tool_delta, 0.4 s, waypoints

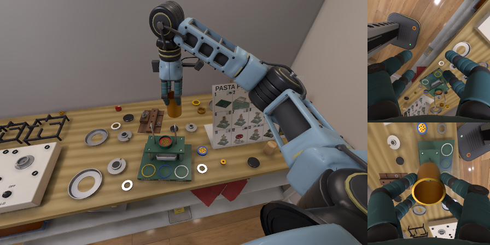R -33 325 432, 2 100 1, -6 1 -100, 32, tips 19 -24 130, 19 24 130, -19 25 131, -19 -25 131. L -330 242 23, 0 100 0, -74 0 67, 49, tips 19 33 131, 19 -33 131, -19 -33 131, -19 33 131. Base. Head -29 46. Camera 684, 0 72 69, 100 0 0

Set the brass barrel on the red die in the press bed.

R452507511500499499485t500512497i501481494m501482494r501519494 L500500500500500499501t500500500i500500500m500500500r500500500 B500500500 E501500
